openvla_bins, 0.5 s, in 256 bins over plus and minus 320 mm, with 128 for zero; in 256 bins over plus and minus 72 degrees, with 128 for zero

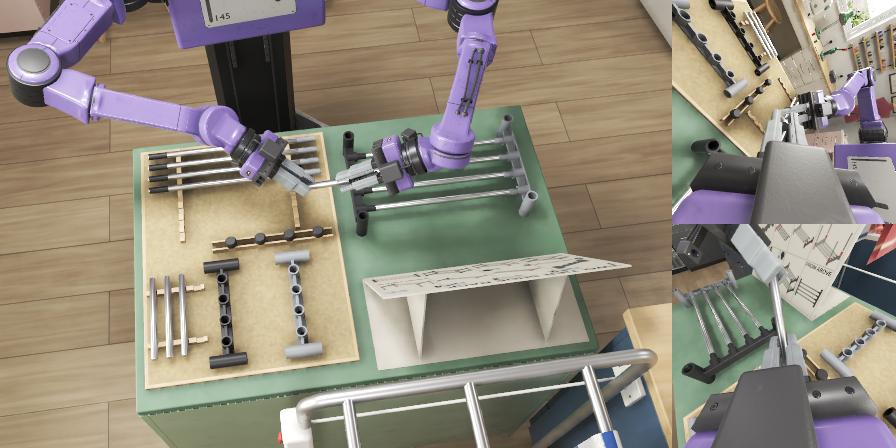R -61 -76 1429, 82 54 18, -39 77 -51, 11. L 17 -80 1364, -91 30 28, -38 -86 -34, 12. Base. Camera 1357, 1 -47 -88

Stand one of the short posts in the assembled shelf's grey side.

120 124 126 128 128 130 83 128 128 128 128 128 128 1 128 128 128
